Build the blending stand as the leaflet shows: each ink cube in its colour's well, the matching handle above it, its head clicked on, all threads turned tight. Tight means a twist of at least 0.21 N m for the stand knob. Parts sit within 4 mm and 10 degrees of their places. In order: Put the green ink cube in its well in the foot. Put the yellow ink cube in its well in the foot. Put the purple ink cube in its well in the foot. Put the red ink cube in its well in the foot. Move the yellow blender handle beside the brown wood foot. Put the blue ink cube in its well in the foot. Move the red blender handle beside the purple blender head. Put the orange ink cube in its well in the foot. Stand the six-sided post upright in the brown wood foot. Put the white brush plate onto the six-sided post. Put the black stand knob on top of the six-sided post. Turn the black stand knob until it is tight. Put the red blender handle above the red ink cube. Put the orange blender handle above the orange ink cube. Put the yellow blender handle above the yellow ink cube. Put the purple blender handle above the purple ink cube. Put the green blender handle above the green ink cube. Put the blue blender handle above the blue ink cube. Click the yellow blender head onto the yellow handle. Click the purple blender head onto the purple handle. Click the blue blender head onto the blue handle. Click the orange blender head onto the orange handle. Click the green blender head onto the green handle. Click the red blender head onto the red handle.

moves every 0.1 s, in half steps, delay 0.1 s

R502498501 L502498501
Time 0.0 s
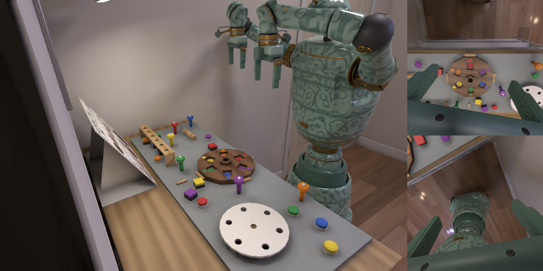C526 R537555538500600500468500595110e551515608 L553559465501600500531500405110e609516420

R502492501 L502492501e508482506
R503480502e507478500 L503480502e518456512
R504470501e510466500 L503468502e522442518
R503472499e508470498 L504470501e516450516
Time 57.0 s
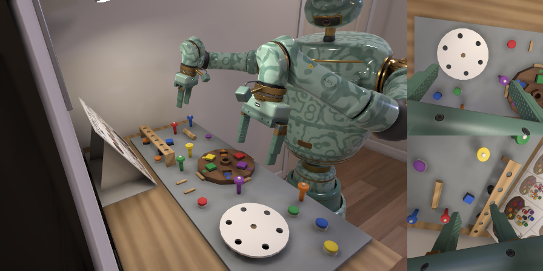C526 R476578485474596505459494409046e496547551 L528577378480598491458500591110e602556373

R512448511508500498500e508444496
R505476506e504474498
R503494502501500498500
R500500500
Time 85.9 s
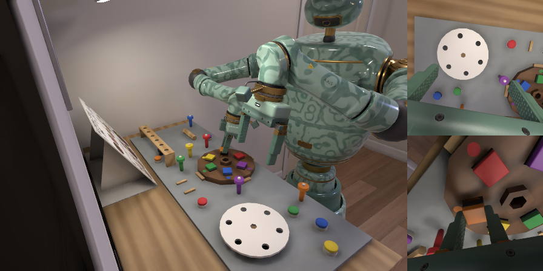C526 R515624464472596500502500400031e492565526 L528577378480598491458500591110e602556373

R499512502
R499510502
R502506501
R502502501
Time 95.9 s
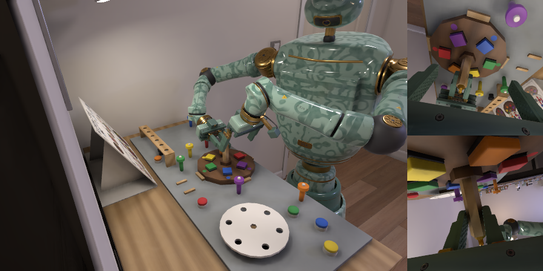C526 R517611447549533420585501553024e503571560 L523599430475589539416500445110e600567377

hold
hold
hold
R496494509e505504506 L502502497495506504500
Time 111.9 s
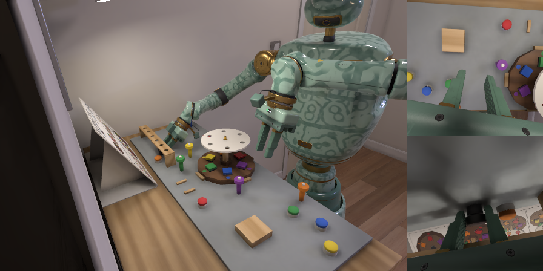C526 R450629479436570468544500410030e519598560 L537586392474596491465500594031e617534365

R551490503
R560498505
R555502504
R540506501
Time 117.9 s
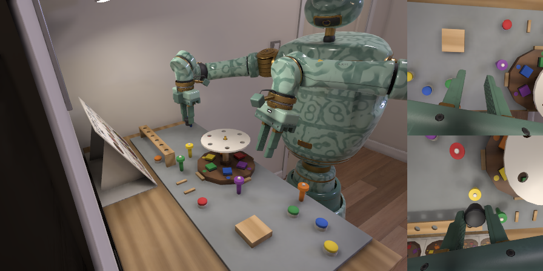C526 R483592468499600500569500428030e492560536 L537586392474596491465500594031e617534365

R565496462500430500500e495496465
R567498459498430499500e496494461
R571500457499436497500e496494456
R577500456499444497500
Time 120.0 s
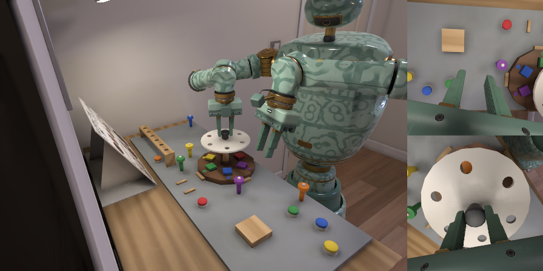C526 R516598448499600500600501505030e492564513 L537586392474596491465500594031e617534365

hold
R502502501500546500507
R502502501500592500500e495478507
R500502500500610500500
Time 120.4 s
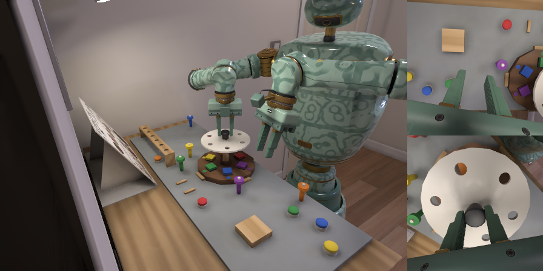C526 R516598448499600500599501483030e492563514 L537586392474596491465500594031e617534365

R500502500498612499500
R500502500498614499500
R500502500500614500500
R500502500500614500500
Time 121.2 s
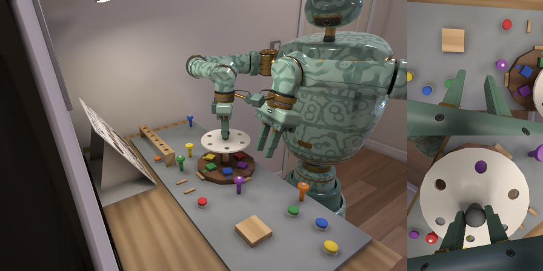C526 R516598448499600499475499403031e491549516 L537586392474596491465500594031e617534365

R500502500500612500500
R500502500499614502500
R500502500499614502500
R498502499500612500500
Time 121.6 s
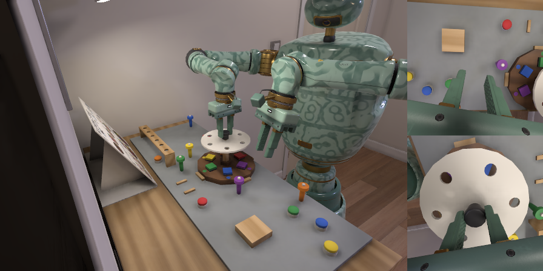C526 R516598448499600500412499453031e491542516 L537586392474596491465500594031e617534365

R498502499500614500500
R500502500499612502500 L500500500
R499500502499612502500
R499500502499612502500
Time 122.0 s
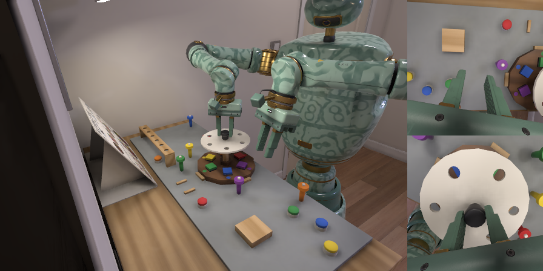C526 R516598448499600500406499533031e492535516 L537586392474596491465500594031e617535365

R500500500500612500500
R500500500500612500500
R500500500497612501500
R500500500497614501500
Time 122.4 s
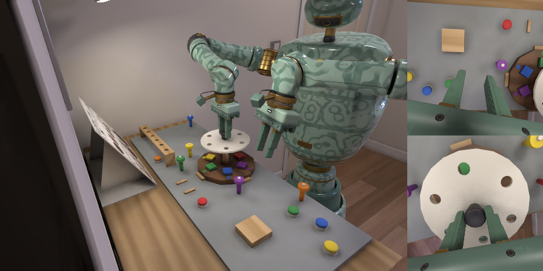C526 R516598448499600501461499592031e494528515 L537586392474596491465500594031e617535365

R500500500498606499510
R501500498500568500500
hold
hold
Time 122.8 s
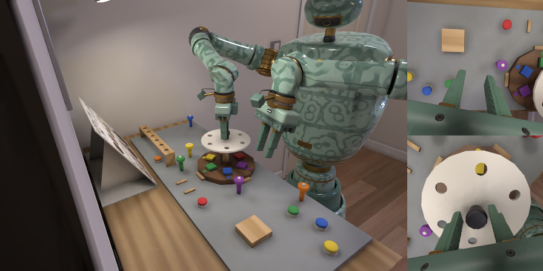C526 R516599448500600501521499598041e496522514 L537586392474596491465500594031e617535365

R502498501497492501500
R502500501497454501500
R500500500500412500500
R499500502503392499500
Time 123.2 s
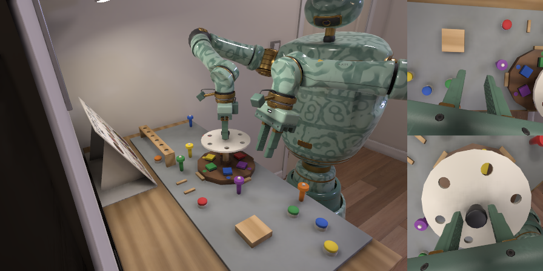C526 R516599448499600500499500600041e496523514 L537586392474596491465500594031e617534365

R502500501502386501500
R502500501500388500500
R502500501500388500500
R500500500500388500500
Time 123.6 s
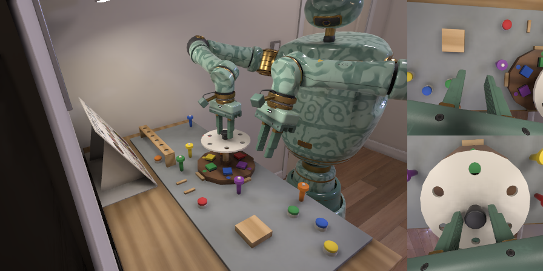C526 R516598448499600500426499567041e493530515 L537586392474596491465500594031e617535365

R500500500502388501500
R502500501502388501500e492536504
R502500501500388500500
R502500501500388500500
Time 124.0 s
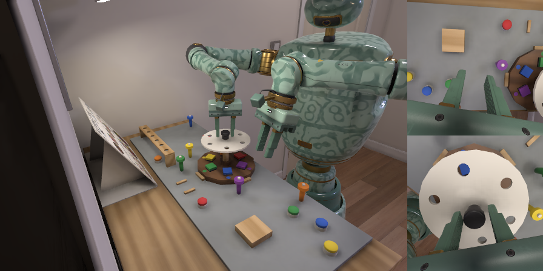C526 R516599448499600500401499490041e492537516 L537586392474596491465500594031e617534365

R500500500502388501500
R500498500502388501500
R502498501500388500500
R502500501500388500500
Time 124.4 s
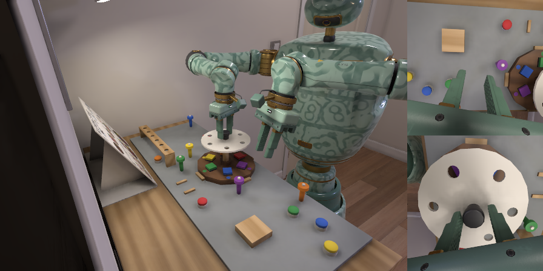C526 R516598448499600499440499420041e491544516 L537586392474596491465500594031e617534365

R502500501500386500500
R502500501501386498500e501538496
R502500501502390501500
R502500501500390500500
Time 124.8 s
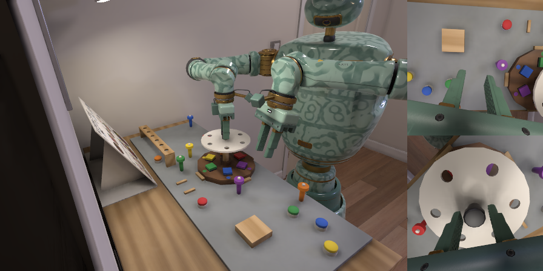C526 R516598448500600499520499402041e491551516 L537586392474596491465500594031e617534365

R502500501500388500500
R502500501500386500500
R500500500500388500500
R500498500500388500500e506538492
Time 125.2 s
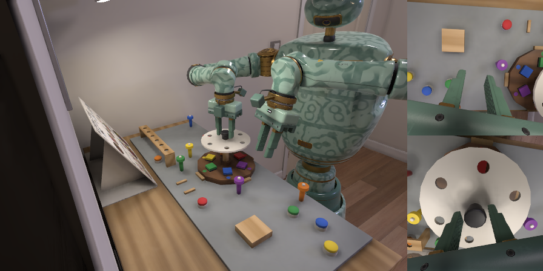C526 R516599448500600499585500448041e491558515 L537586392474596491465500594031e617534365

R502498501500388500500
R502500501500388500500
R502500501500388500500e502510497
R502500501500388500500
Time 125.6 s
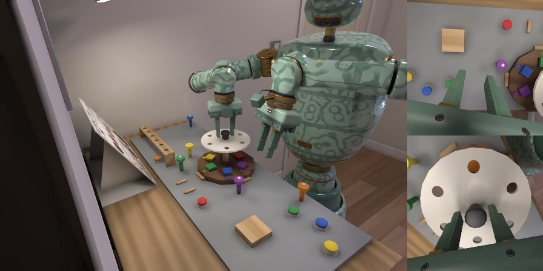C526 R516598448500600500596500528041e493565513 L537586392474596491465500594031e617534365

R500498500500396500500
R500500500500434500500
hold
R502500501502496501500
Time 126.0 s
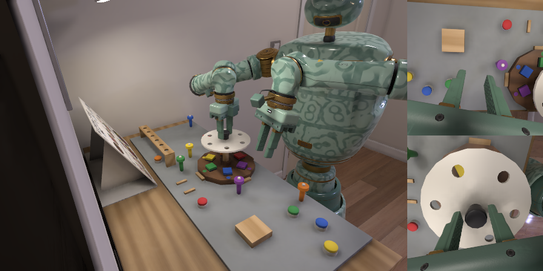C526 R516599448500600500563501578041e493568512 L537586392474596491465500594031e617534365

R502498501502500501497
hold
R500498500500502500497
hold
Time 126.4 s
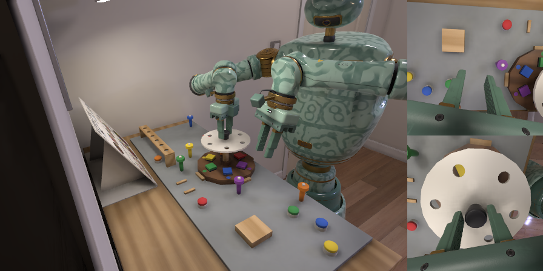C526 R516598448499600500563500578035e493568512 L537586392474596491465500594031e617534365

R502500501500500500497
hold
R502500501500500500497
hold
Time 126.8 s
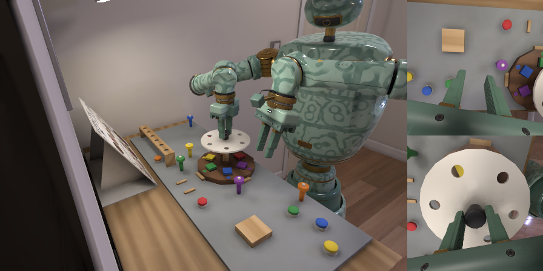C526 R516599448499600500563500578031e493568512 L537586392474596491465500594031e617534365

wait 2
R500500500500546500500
R500500500499592502500
R499500502499612502500
R500500500499612502500
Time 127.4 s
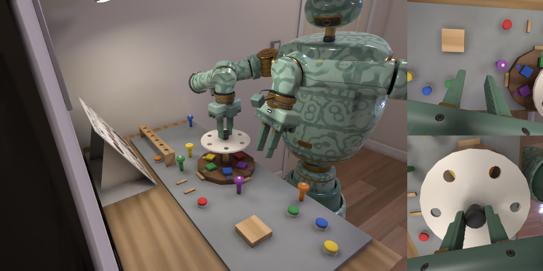C526 R516599448499600500585500553031e492565513 L537586392474596491465500594031e617534365

R500498500499614502500
R500498500499614502500
R500498500499612502500
R500498500499612502500
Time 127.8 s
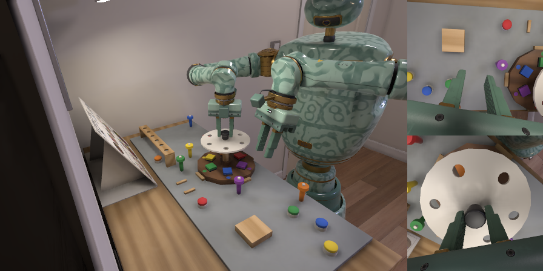C526 R516599448499600500596501473031e491557515 L537586392474596491465500594031e617535365

R500498500499612502500
R500498500499614502500
R499498502499612502500e501474503
R500498500499612502500
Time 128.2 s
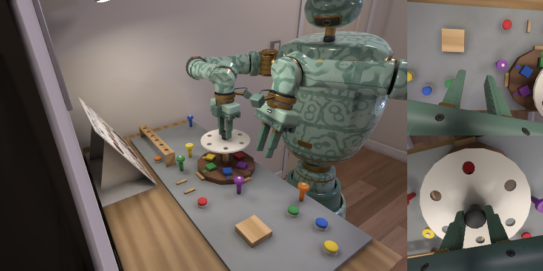C526 R516599448499600500546501411031e491549515 L537586392474596491465500594031e617534365

R502498501499612502500
R502498501499614502500
R500498500500612500500
R500498500500610500500
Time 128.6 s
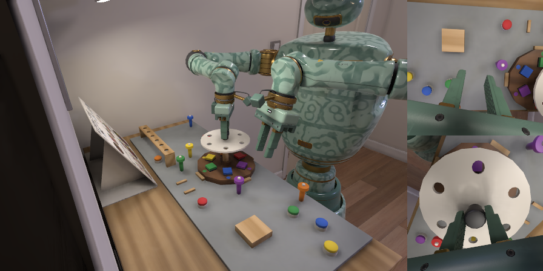C526 R516599448499600500464500407031e491543516 L537586392474596491465500594031e617534365

R500498500499612502500
R500498500499614502500
R500498500499614502500
R500498500499612502500
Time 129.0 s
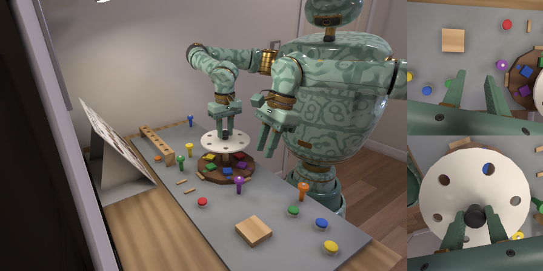C526 R516599448499600501407500463031e492536515 L537586392474596491465500594031e617534365

R500498500499612502500
R500498500499612502500
R500498500499612502500
R500498500499612502500
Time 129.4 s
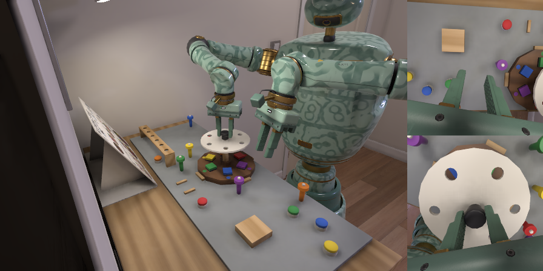C526 R516599448500600501410499543031e494529515 L537586392474596491465500594031e617534365

R500498500499612502500
R500498500499614502500
R500498500497614501500
R500498500497604501510
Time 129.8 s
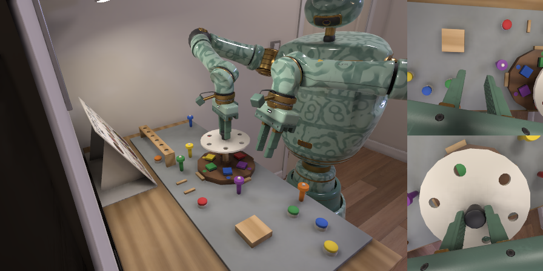C526 R516599448499600501471499596031e496522514 L537586392474596491465500594031e617534365

R500496500500566500500
R500496500500524500500
hold
R502500501500492500500
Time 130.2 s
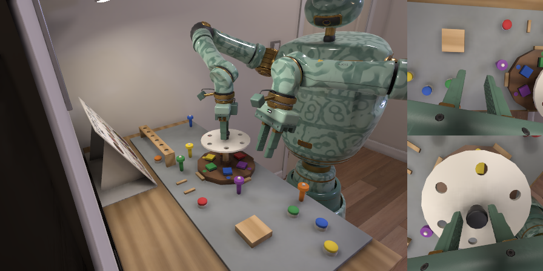C526 R516599448500600501521499598041e498518513 L537586392474596491465500594031e617534365

R502500501500454500500
R502500501500412500500
R502500501500392500500
R502500501501388498500
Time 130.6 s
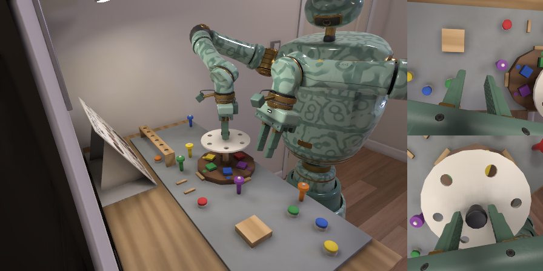C526 R516599448500600500489500599041e497521514 L537586392474596491465500594031e617534365

R502500501501386498500
R502500501500388500500
R502500501500388500500
R501500503502386501500
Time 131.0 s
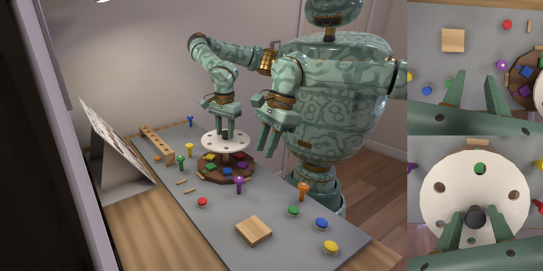C526 R516599448500600500419499559041e494528515 L537586392474596491465500594031e617534365

R499500502502388501500
R500500500501388498500
R500500500501388498500
R502500501500388500500
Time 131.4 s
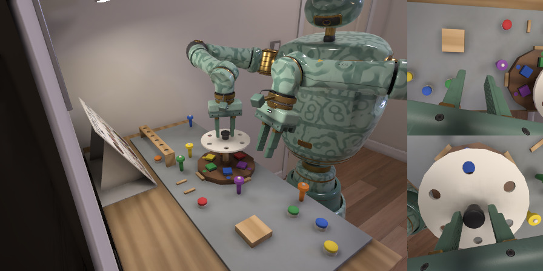C526 R516599448499600501402499480041e492535516 L537586392474596491465500594031e617534365

R502500501500386500500
R502498501500386500500
R502498501501390498500
R502500501501388498500
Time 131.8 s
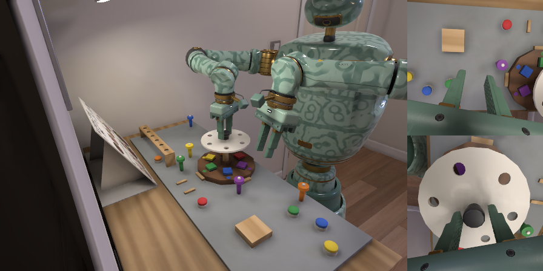C526 R516599448499600500449500414041e491542516 L537586392474596491465500594031e617534365

R503500499500388500500
R502500501500386500500
R502500501500388500500
R500500500500388500500
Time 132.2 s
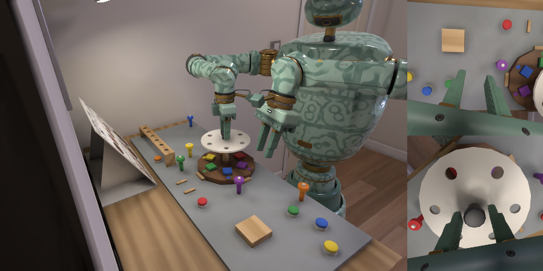C526 R516599448499600500529500404041e491548516 L537586392474596491465500594031e617534365

R500500500500388500500
R502500501501388498500
R502500501501388498500e503538492
R502500501500388500500
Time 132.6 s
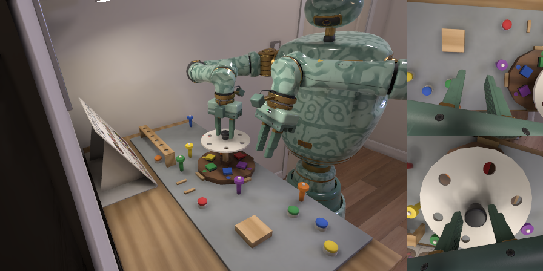C526 R516599448499600500590501457041e491555515 L537586392474596491465500594031e617534365

R502500501500388500500
R502498501501388498500
R502498501501388498500
R500500500500396500500e510538490
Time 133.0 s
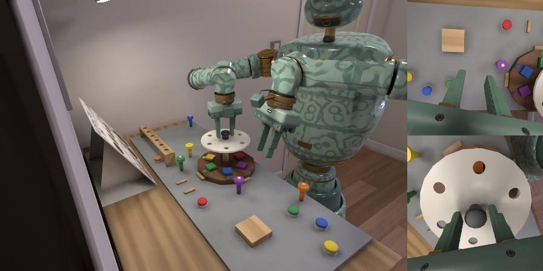C526 R516599448500600500593500537041e492563514 L537586392474596491465500594031e617535365

R500500500500434500500
R502500501500474500500
hold
R502500501500502500497
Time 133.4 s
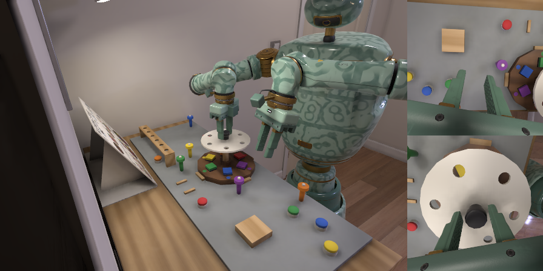C526 R516599448500600500563500578041e493568513 L537586392474596491465500594031e617534365

hold
R500498500500500500497
R500498500500500500500
R502498501500500500497
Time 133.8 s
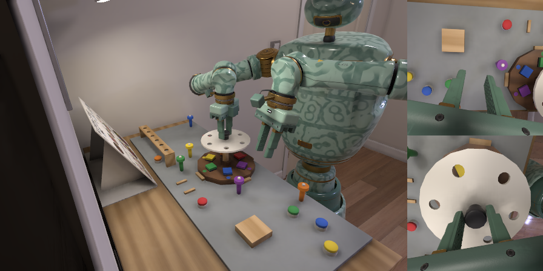C526 R516599448500600500563500578035e493568513 L537586392474596491465500594031e617535365

R502500501
R500500500500500500497
hold
hold
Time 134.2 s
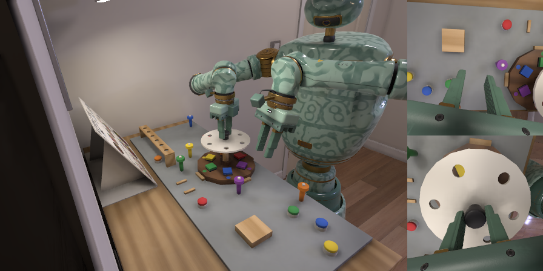C526 R516599448500600500563500578031e493568513 L537586392474596491465500594031e617534365

hold
R502500501500546500500
R502500501499592502500
R500500500501612503500
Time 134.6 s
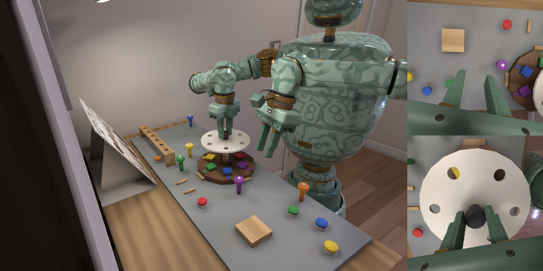C526 R516599448500600500579500562031e493566513 L537586392474596491465500594031e617535365

R500500500500614500500
R500500500500614500500
R500500500499612502500
R500498500501612503500e497472505
